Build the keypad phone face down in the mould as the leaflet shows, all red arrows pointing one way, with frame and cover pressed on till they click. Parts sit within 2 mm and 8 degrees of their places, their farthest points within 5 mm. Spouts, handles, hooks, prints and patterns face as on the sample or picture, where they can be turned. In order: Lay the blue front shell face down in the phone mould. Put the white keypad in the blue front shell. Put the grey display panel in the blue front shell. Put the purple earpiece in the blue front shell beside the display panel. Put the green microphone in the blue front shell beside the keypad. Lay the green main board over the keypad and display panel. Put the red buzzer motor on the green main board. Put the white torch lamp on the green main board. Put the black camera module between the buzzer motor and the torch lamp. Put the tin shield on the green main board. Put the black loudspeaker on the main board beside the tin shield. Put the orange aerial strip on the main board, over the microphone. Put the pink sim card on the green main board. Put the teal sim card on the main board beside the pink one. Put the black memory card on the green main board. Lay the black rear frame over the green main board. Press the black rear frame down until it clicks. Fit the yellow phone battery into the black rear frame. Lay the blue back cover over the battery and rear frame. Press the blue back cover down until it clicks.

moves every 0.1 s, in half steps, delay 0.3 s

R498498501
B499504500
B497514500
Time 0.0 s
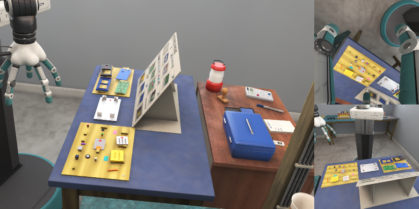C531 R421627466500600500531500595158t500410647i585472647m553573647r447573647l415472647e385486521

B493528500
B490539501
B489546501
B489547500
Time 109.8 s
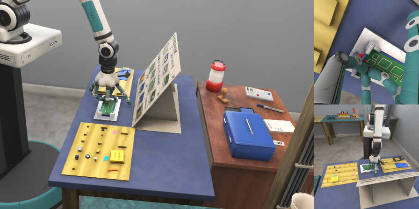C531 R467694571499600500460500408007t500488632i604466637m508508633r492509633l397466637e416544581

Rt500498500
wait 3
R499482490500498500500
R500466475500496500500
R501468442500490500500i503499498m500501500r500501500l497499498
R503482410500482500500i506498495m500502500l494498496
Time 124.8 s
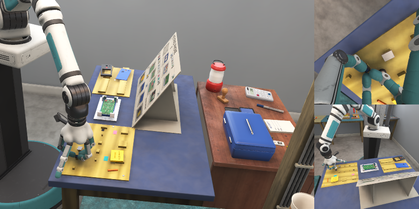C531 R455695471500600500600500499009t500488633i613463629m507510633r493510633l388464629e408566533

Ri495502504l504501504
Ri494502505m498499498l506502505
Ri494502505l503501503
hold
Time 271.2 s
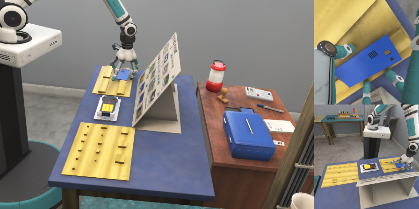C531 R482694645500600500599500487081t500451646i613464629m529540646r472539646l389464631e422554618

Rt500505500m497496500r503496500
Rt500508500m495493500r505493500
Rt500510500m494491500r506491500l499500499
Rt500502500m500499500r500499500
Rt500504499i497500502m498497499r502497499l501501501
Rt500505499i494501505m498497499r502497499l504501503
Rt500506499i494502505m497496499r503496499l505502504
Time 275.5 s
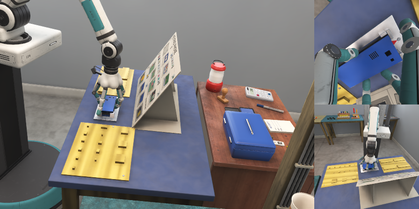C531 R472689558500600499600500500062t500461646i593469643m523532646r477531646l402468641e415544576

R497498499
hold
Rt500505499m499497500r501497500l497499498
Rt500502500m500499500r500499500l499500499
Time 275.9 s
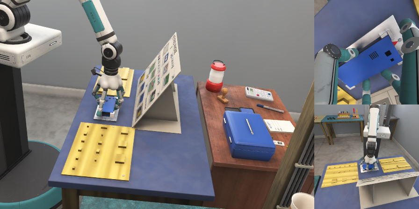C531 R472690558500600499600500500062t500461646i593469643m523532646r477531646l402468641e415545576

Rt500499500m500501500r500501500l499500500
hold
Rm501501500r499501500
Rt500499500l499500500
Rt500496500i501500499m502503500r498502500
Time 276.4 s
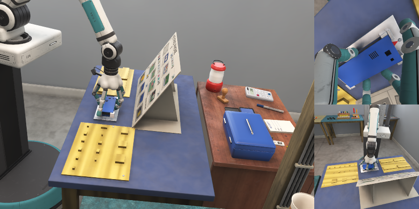C531 R472690558500600499600500500064t500459647i593469643m524533646r477532646l403469642e415545576

Rt500497500l500499500
Ri507498496m501502500r498502500l495498496
Rt500499500i513496492m501501500r499502500
Ri514496490l490497492
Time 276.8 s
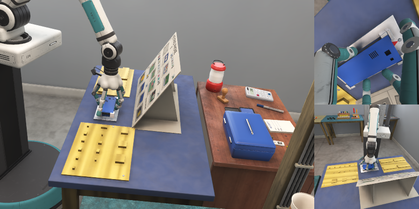C531 R472690558500600499600500500068t500457647i593469643m525534646r476534646l402469641e415545576

Ri511497492r499501500l491497493
Ri507498494
Ri505498496l496499496
Rl496499496
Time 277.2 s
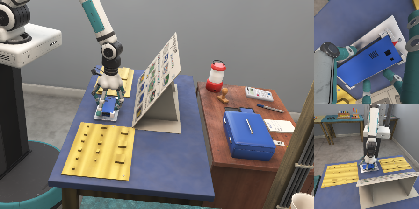C531 R472690558500600499600500500072t500456647i608465633m526536646r474536646l397466637e415545576

R497496499l494498494
R497486499502500499500l491497492
R496478499
R496482499502502499500l496499496
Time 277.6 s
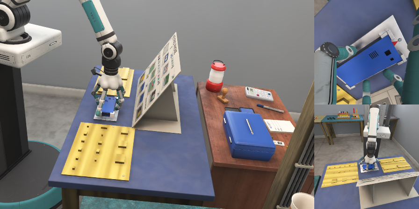C531 R472690558500600499600500500073t500455647i613463629m526536646r474536646l394466635e415545576

hold
hold
Rt500502500m499499500r501499500
Rt500506500m497496500r503496500
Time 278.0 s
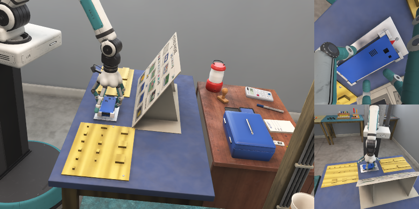C531 R472687558500600500600500500073t500455647i613463629m526536646r474536646l388464630e413543576

Rt500509500m495494500r505493500
Rt500510500m494492500r506492500
Rt500510500m493491500r507491500
Rt500505500m497496500r503496500
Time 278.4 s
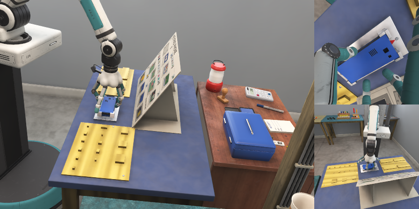C531 R472687558500600500600500500063t500461647i613463629m524532646r476533646l388464629e413543576

Rt500504500m497496500r503496500
Rt500504498m498498499r502497499
Rt500512495i498501502m494491496r506491496l503501503
Rt500500501i500501500m499499500r501499500l499500500
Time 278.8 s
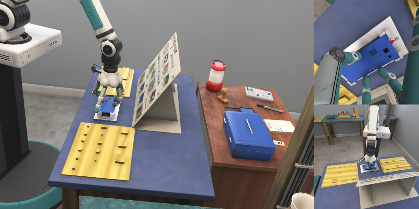C531 R472687558500600500600500500046t500470647i613463629m518525646r482525647l388464629e413543576

R497500499t500504499i499501501m498496499r503496499l501500501
R497504499t500494502i501499499m502503502r498503502l499499499
R497506499t500495501i501499499m503503501r497504501
R497508499t500494501m503504501
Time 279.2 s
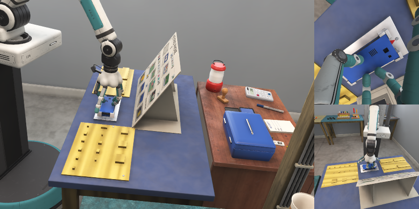C531 R472687558500600500600500500034t500475645i612464630m515521645r485521645l388464630e413543576

R497508499t500497501m502503501
R496512499t500497501
R496514499r498503501
R496518499r498503502
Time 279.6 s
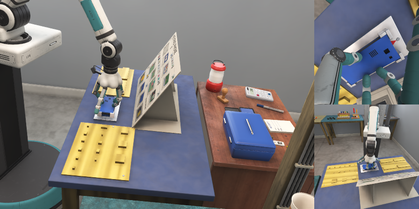C531 R472688558500600500600500500041t500472646i613463629m517523646r483523646l388463629e414544576

R494520500t500496502m502503502
Rr498504502
R494520500t500495503r497504503
Rm503504503
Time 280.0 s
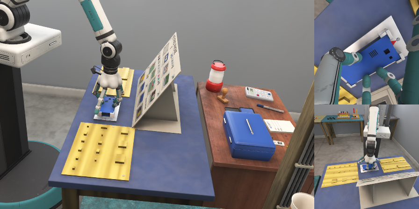C531 R472689558501600500600499499041t500472645i613463629m517523645r483523645l387463629e414544576

Rt500494503r497505503
R496520499t500491503m504506503r495507503
R496510499t500490503m505508503r494508503
R497498499t500489503m506508503r494509503
R497486499t500489503m506509502r494509502
R499476498t500500499r495507502
R497478499t500505498m500499499r500499499
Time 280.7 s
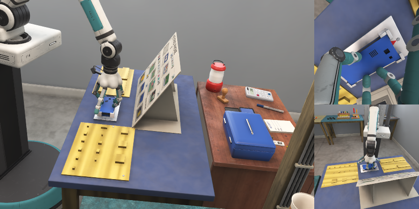C531 R472688558500600500600500500050t500464648i613463629m518526647r481526647l387463629e414544576

Rm498496499r503496499
Rm497496499
Rr502497499
R497498499t500498500m500501499r500500499
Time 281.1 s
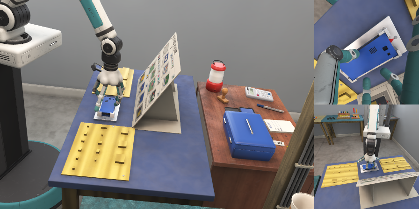C531 R472685558500600500600500500056t500466647i613463629m522529647r478530648l387463629e411542576

R489486499t500495500m503504499r497504499
R478472499t500491500m505507500r495507500
R466454499t500490500m506509500r493509500
R458442500
R453432499t500496500m503504500r497504500
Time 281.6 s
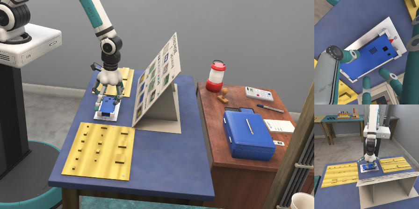C531 R470683558500600500600500500058t500463647i613463629m521530646r479530646l388463629e409540577

R451432500
R456440500
R464450500
R474464498
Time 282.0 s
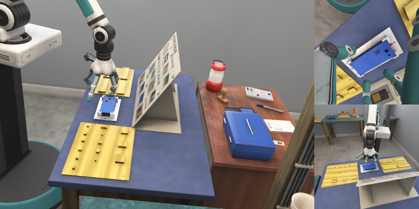C531 R463672558501600500600499500075t500454647i613463629m526537646r473537647l388463629e398534580

R480474498
hold
R496496499
hold
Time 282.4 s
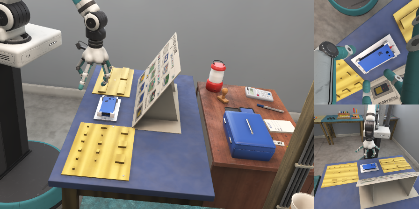C531 R455661558501600500600499500076t500454647i613463629m527537647r473537647l388463629e384528584

hold
hold
hold
hold
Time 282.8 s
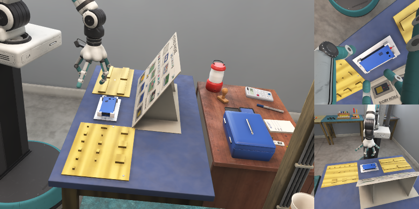C531 R454660558500600500600500500076t500454647i613463629m527537647r473537647l388463629e384528584

hold
hold
hold
hold
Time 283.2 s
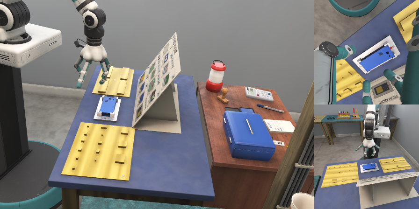C531 R454660558500600500600500500076t500454647i613463629m527537647r473537647l388463629e384528584

hold
hold
hold
hold
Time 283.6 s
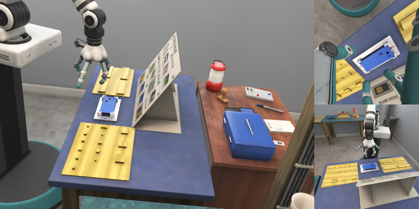C531 R454660558500600500600500500076t500454647i613463629m527537647r473537647l388463629e384528584

done
